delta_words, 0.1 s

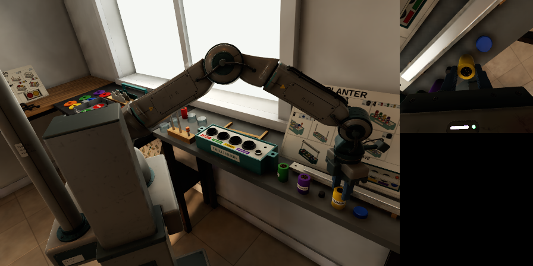R 336 561 537, 1 100 0, 13 0 -99, 35. Base. Camera 624, -7 50 86, 99 14 0

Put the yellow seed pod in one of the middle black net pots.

R up 10 away 1 close 10 B500500500
